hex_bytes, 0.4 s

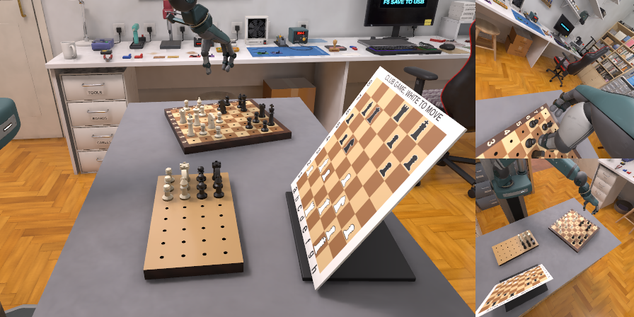R -61 279 1127, 0 100 1, 78 -1 63, 48, tips 15 16 124, 24 79 126, 6 78 126. Camera 1274, 0 46 89, 100 0 0

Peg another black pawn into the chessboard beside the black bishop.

7E43877C98008008007BE800800800800800800800800800
